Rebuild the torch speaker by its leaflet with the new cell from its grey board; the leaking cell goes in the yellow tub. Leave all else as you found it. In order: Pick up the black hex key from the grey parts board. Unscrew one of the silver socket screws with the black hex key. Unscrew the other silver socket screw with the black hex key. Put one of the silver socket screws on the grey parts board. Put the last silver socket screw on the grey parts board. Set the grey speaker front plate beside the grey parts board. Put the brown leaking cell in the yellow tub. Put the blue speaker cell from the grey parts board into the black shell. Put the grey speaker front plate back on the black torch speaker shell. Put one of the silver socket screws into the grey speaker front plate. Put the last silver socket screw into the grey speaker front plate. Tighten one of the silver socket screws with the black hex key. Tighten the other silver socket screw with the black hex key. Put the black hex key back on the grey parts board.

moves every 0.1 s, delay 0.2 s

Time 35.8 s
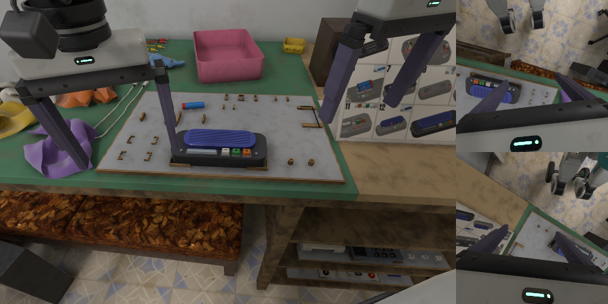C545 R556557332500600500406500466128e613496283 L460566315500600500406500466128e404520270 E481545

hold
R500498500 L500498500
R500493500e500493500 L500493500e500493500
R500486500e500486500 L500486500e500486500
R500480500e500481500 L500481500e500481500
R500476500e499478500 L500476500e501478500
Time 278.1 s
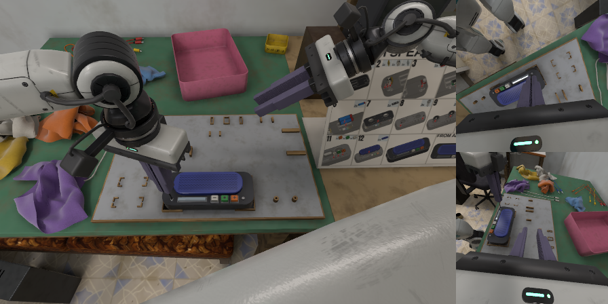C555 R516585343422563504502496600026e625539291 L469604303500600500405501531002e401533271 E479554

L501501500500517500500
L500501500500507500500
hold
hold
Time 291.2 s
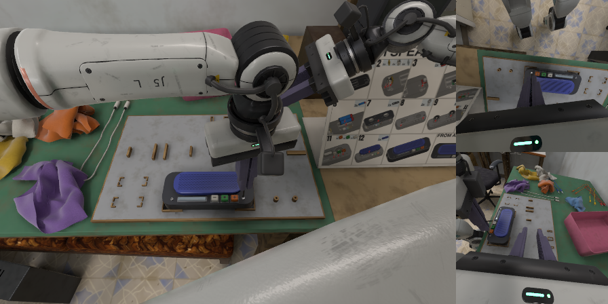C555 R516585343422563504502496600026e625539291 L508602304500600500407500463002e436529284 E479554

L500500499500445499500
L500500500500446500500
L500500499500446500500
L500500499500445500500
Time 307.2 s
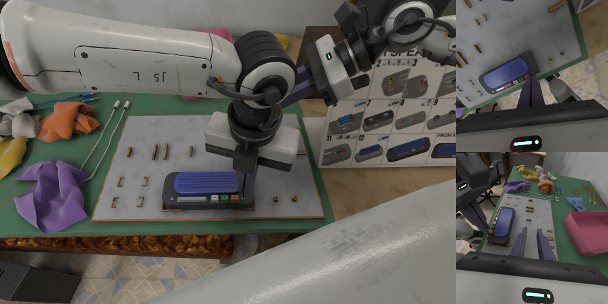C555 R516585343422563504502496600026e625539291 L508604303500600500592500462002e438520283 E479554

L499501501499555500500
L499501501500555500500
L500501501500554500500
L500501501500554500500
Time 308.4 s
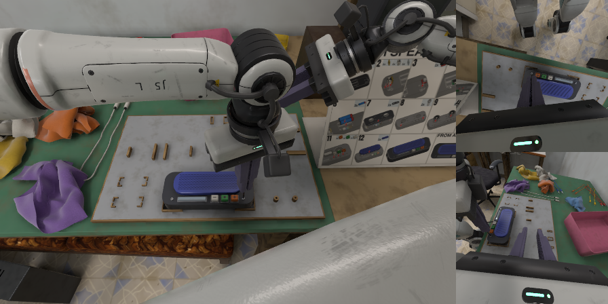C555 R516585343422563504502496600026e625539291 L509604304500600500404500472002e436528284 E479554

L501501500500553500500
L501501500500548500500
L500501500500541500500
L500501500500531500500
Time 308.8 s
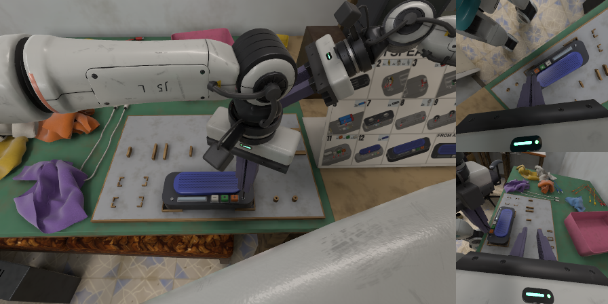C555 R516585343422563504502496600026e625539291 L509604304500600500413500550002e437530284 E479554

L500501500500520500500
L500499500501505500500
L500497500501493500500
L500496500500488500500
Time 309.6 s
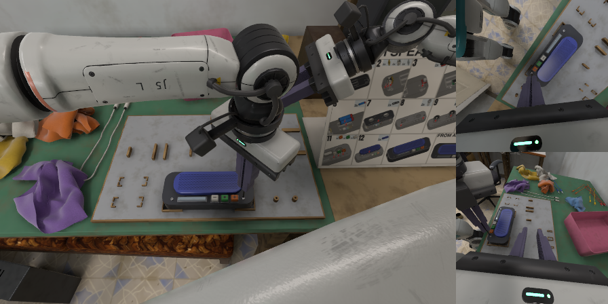C555 R516585343422563504502496600026e625539291 L509602304500600500427500568002e436530284 E479554

L499501501500455500500
L499501501500448500500
L499500500500446499500
L499500500500445499500
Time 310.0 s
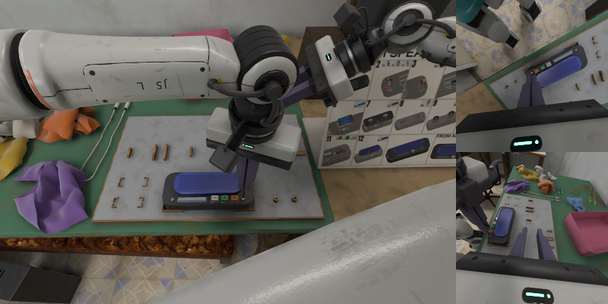C555 R516586343422563504502496600026e625539291 L509603304500600500403500523002e437529284 E479554

L499500499500445500500
L500500499499445500500
L500500499500446500500e501492499
L499500500500446500500
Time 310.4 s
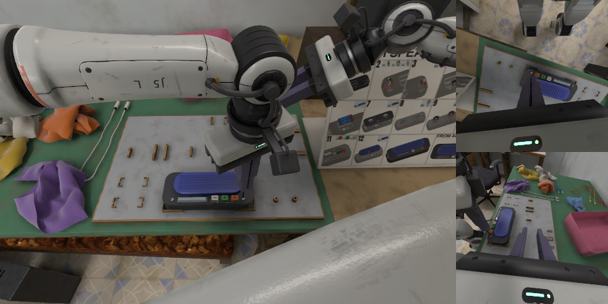C555 R516586343422563504502497600026e625539291 L508603304500600500417500444002e436528284 E479554

L499500499500446500500
L500500500500445499500
L500500499500445500500
L500500499500445500500
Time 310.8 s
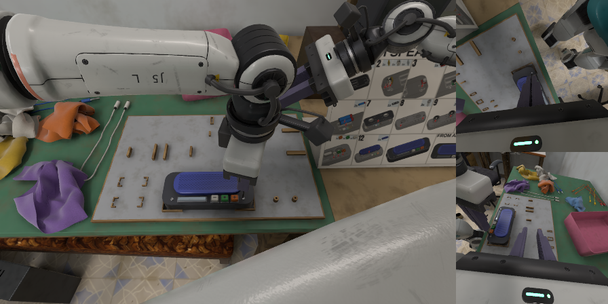C555 R516585343422563504502496600026e625539291 L508603303500600500484500401002e437525284 E479554

L501500499500446500500
L501500499500446500500
L500500499500445500500
L500500499500445500500
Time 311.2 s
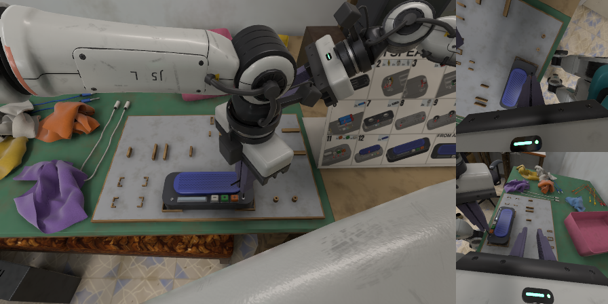C555 R516585343422563504502496600026e625539291 L508603303500600500561500421002e437522283 E479554

L501500500500446500500
L502500500500446500500
L501500500500445500500e505488498
L500499500500445500500
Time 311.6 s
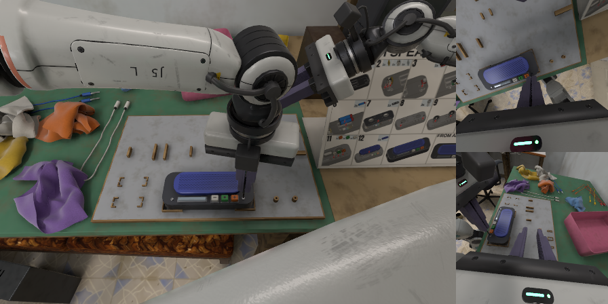C555 R516585343422563504502496600026e625539291 L509603303500600500600500491002e438519283 E479554

L501499500500446500500
L501500501500446500500
L501501501500448500500
L500503500500460500500
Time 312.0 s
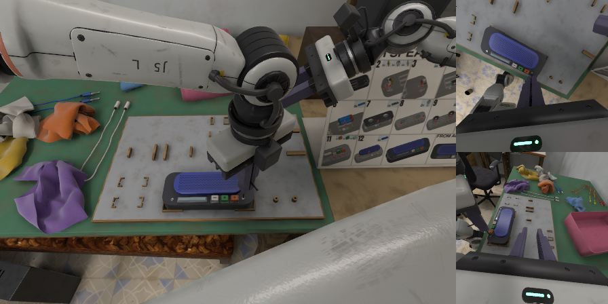C555 R516586343422563504502496600026e625539291 L509603303500600500574500567002e440515282 E479554

L500505500500474500500
L500504500500487500500
hold
L500501500
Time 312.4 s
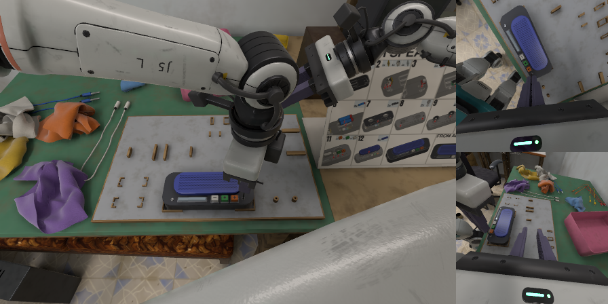C555 R516586343422563504502497600026e625539291 L509604303500600500530500595002e441512281 E479554

hold
L500501500500504500500
L500501500500523500500
L500501500500543500500
L499501500499553500500
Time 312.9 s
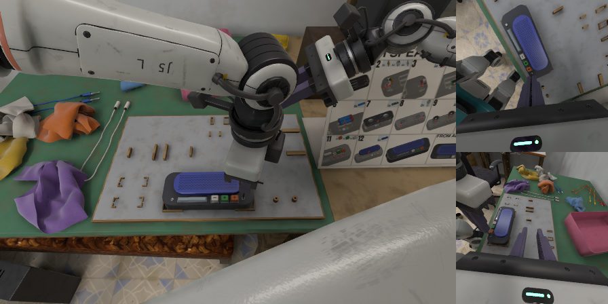C555 R516586343422563504502496600026e625539291 L509604303500600500531500595002e442512281 E479554

L499501500500555500500
L499501500500555500500
L499501500500555500500
L499501500500555500500
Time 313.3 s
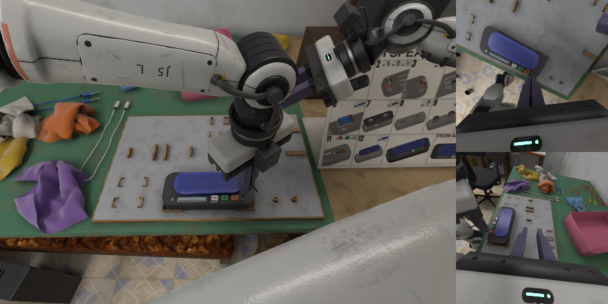C555 R516586343422563504502496600026e625539291 L509604303500600500586500551002e440516282 E479554

L499501500500554500500
L499501500500554500500
L499501501500554500500
L499501501500555500500
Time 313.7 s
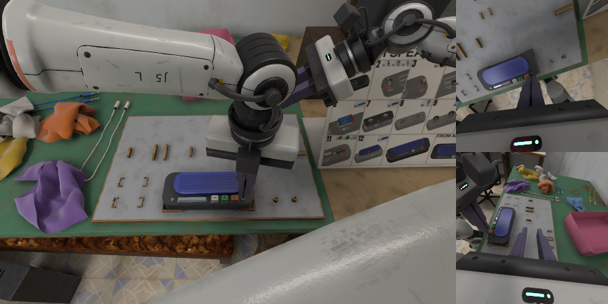C555 R516586343422563504502496600026e625539291 L509605303500600500596500472002e438520283 E479554

L499501501500555500500
L499501501500554500500
L500501501500554500500
L500501501500555500500
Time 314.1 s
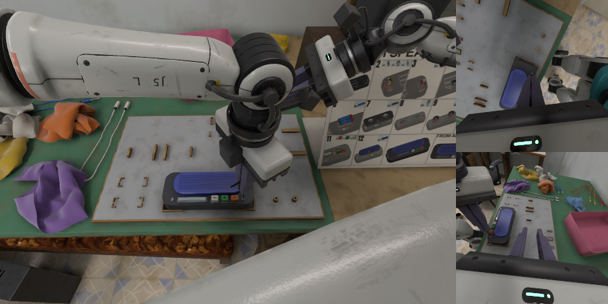C555 R516586343422563504502496600026e625539291 L508605303500600500544500410002e437523284 E479554

L500501501500555500500
L500501501500554500500
L500501501500554500500
L501501501500555500500
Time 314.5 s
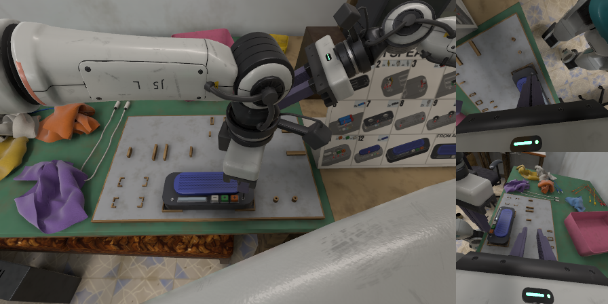C555 R516586343422563504502496600026e625539291 L508605304500600500464500407002e436526284 E479554

L501501501500555501500
L501501501500554501500
L501501500500554500500
L501501500500555500500
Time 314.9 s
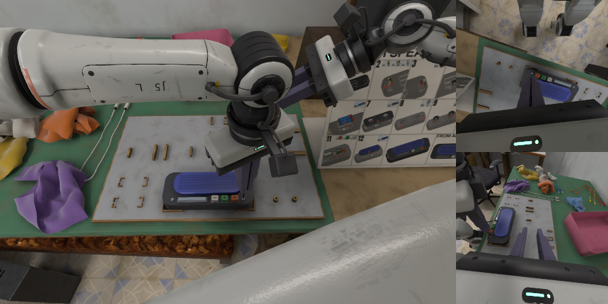C555 R516586343422563504502496600026e625539291 L509605304500600500407500462002e437528284 E479554

L501501500500554500500
L501501500500548500500
L500501500500542500500
L500501500500532500500
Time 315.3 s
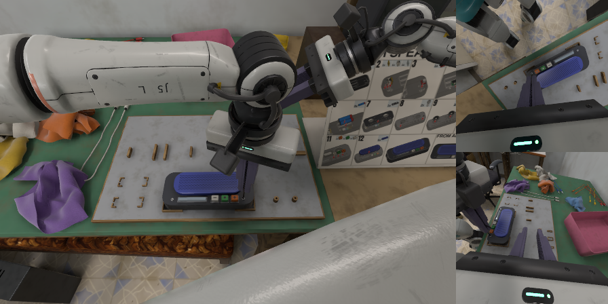C555 R516586343422563504502496600026e625539291 L509605304500600500409500541002e437530284 E479554

L500501500500522500500
L500501500501512500500
L500501500501505500500
hold
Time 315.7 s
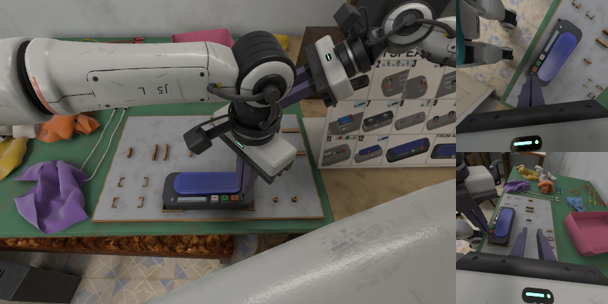C555 R516586343422563504502496600026e625539291 L509605304500600500438501579002e436531284 E479554

hold
L500501500500512501500
L500501500500522500500
L500501500500517500500
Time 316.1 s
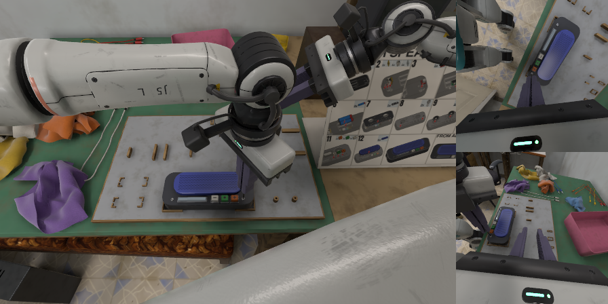C555 R516586343422563504502496600026e625539291 L509605304500600500441500581002e436531284 E479554

hold
hold
L500501501501490500500
L500501501500479500500
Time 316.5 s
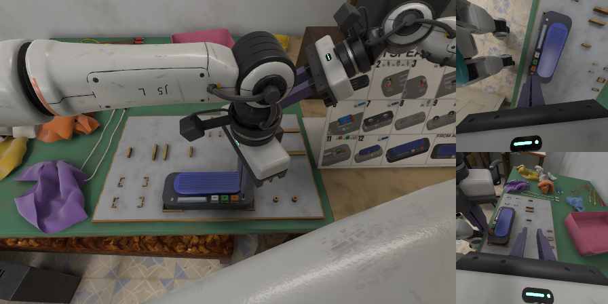C555 R516586343422563504502496600026e625539291 L509605304500600500459501591002e436531284 E479554

L500499501500478500500
L500497501500483500500
L500496500501491500500
L500496500501494500500
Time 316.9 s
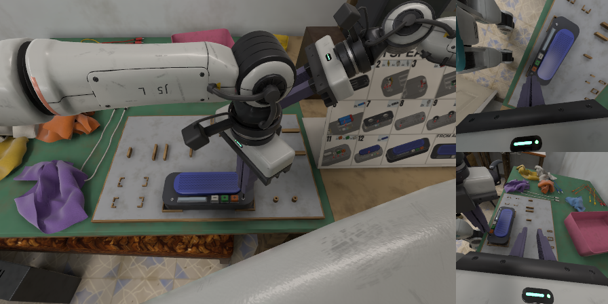C555 R516586343422563504502496600026e625539291 L509604304500600500440501580002e436531284 E479554

L500498500500480500500
L499499501499463500500
L499500501500455500500
L500501500500454500500e500493499
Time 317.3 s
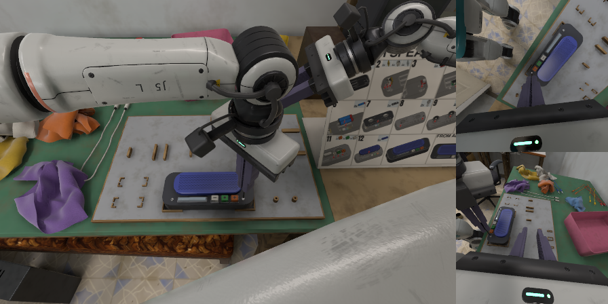C555 R516586343422563504502496600026e625539291 L509603304500600500425500566002e436530284 E479554

L500501500500454500500
L500500500500457500500
L499502500500473500500
L499506500
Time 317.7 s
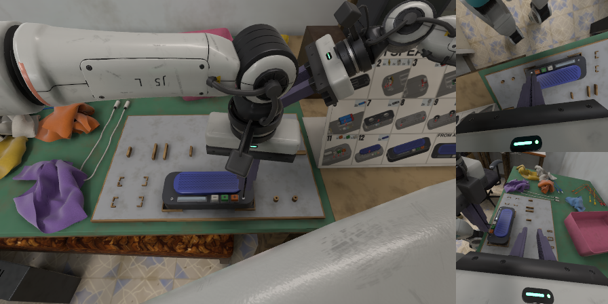C555 R516585343422563504502497600026e625539291 L509603304500600500400500503002e437527284 E479554

L500505500
hold
hold
L500501500500518500500
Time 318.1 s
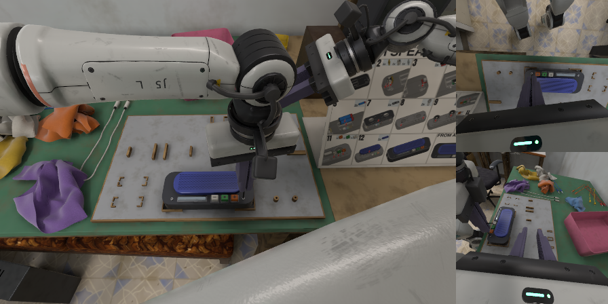C555 R516585343422563504502496600026e625539291 L509604304500600500402500480002e437527284 E479554

L500501500500534500500
L500501500500536500500
L500501500500530500500
L500501500500519500500
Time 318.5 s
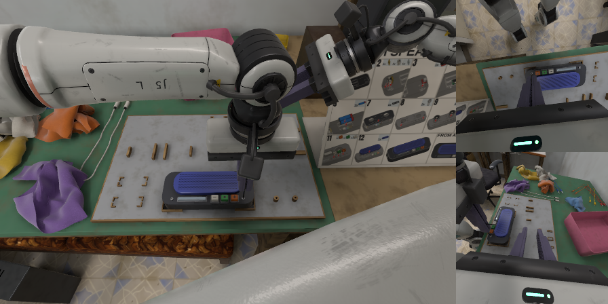C555 R516585343422563504502496600026e625539291 L509604304500600500400500504002e437528284 E479554

hold
hold
L500501500500513501500
L500501500500523501500
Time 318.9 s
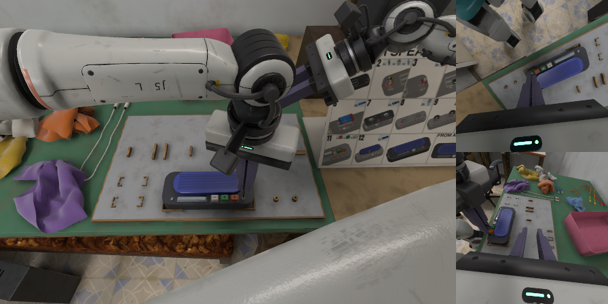C555 R516585343422563504502496600026e625539291 L509604304501600500405501530003e436528284 E479554

L500501500500518500500
hold
hold
L500501501500488501500
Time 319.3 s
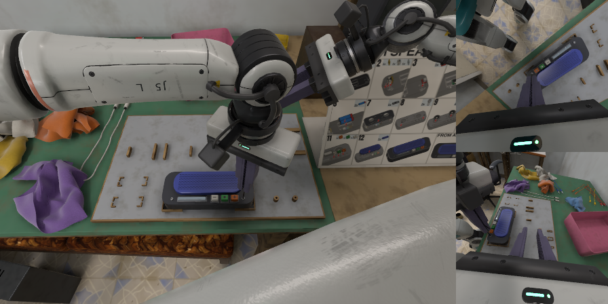C555 R516585343422563504502496600026e625539291 L509604304501600500413501549003e436529284 E479554

L500501501500476501500
L500499500500476500500
L499497500500483500500
L500496500500491500500
